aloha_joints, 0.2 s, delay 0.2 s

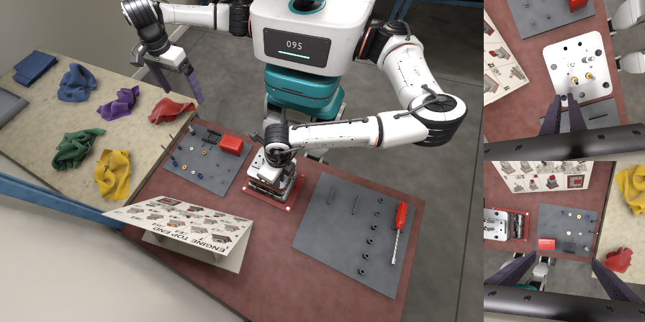R joints 115 59 -82 108 -67 113 -126, 383 -285 359, 0 0 -100, 0 -100 0, 128. L joints 101 25 -103 95 100 -81 149, 465 90 166, 0 0 -100, -99 15 0, 15. Torso joints 380. Base. Camera 724 209 866, -35 -34 -88, -47 87 -15
[1.770, 0.441, -1.800, 1.656, 1.739, -1.419, 2.598, 0.12, 2.004, 1.030, -1.430, 1.882, -1.176, 1.974, -2.191, 1.00, 0.380, 0.000, 0.000, 0.000]

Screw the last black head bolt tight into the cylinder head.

[1.771, 0.441, -1.800, 1.656, 1.739, -1.419, 2.659, 0.00, 2.004, 1.031, -1.430, 1.883, -1.176, 1.974, -2.191, 1.00, 0.380, 0.000, 0.000, 0.000]
